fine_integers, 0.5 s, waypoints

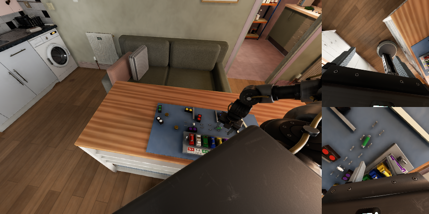R 254 -550 90, 0 0 -100, -93 -37 0, 61. L 463 432 568, 0 0 -100, 0 -100 0, 110. Base. Head -29 50. Camera 118 -37 740, 57 -31 -76, -48 -88 0
25357,-55000,8987,-25977,17583,27,6120,46291,43188,56810,31415,4,3,11000,0,0,0,-4989,8696

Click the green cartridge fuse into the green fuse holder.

28096,-57755,8316,-29926,9523,-6,6120,46316,43169,56804,31416,3,1,11000,2,0,4,-4985,8696
